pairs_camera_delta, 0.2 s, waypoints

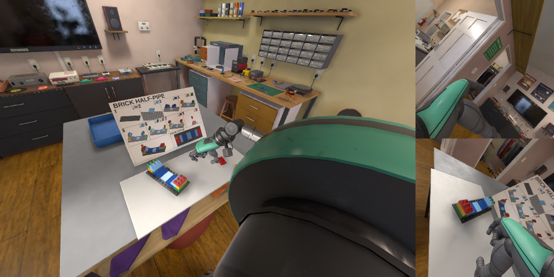R -15 102 641, -2 74 67, -99 -11 9, 35, tips 15 12 111, 15 81 112, 6 44 74, -10 40 66, -21 39 60. L -488 255 -147, -31 -58 75, 92 2 40, 96, tips 15 12 123, 21 -106 124, 4 -106 125, -13 -107 122, -28 -104 102. Base. Head -51 36. Camera 554, 4 -79 -62

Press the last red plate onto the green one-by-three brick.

R: position x=+15 y=-4 z=+12 rotation rx=+0.4 ry=+7.2 rz=+5.4 grip=-1 thumb thumb_x=+0 thumb_y=+1 thumb_z=+0 index index_x=+0 index_y=+0 index_z=+0 middle middle_x=+0 middle_y=+0 middle_z=-1 ring ring_x=+0 ring_y=+1 ring_z=+0 little little_x=+0 little_y=+0 little_z=+0 | L: position x=+0 y=+0 z=+0 | base forward=+0 left=+0 turn_left=+0.0
